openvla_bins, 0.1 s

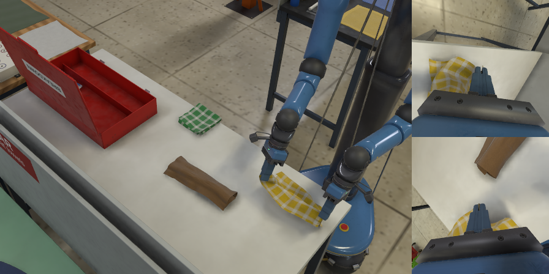R 205 138 1519, -29 87 39, -21 -46 86, 2. L 386 254 1415, -33 85 42, -59 16 -79, 3. Base. Camera 1305, 3 -69 -72

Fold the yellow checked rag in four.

123 135 129 126 128 128 7 124 135 129 127 127 129 7 128 128 128
